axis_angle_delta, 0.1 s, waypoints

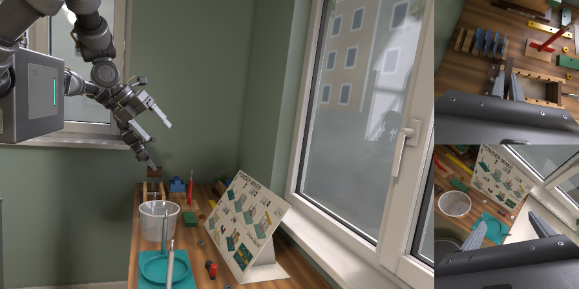R 511 -157 463, 69 16 -70, 65 -58 50, 90. L 473 512 168, 60 7 -80, 12 -99 0, 11. Base. Camera 565 -1027 580, 15 97 -16, 99 -14 10

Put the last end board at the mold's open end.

right position: 0.1 0.0 0.0; rotation: 0.02 1.00 -0.05 0.4
left position: -0.2 -0.3 -1.9; rotation: -0.66 -0.54 -0.53 0.2; gripper: 0.0
base: -0.1 0.0 0.0
